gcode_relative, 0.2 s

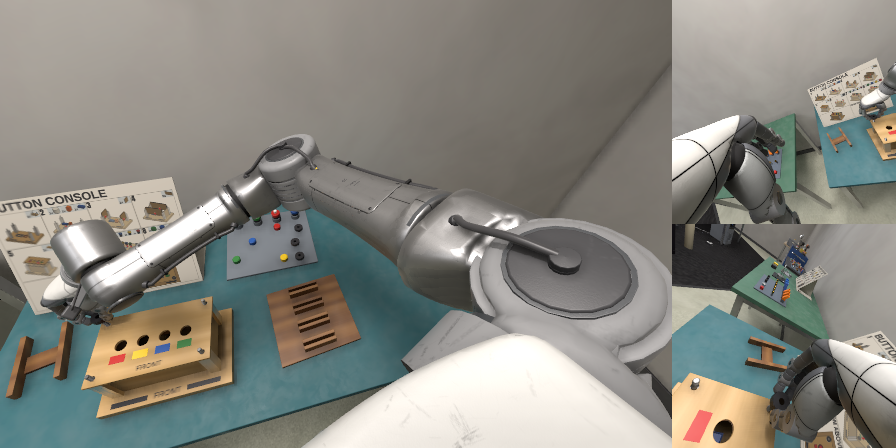R 621 182 960, 0 0 -100, 63 78 0, 19, tips 15 30 134, 25 65 135, 6 65 135, -11 46 60. L 367 530 1380, 0 0 -100, -100 0 0, 104, tips 9 10 133, 25 -112 135, 7 -113 135, -11 -113 131. Base. Head -38 47. Camera 118 -46 1516, 53 -42 -73, -62 -79 0

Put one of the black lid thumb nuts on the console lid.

T1 G91 G1 X0.3 Y0.2 Z-1.0 A0.0 B0.0 C0.0 S4.0
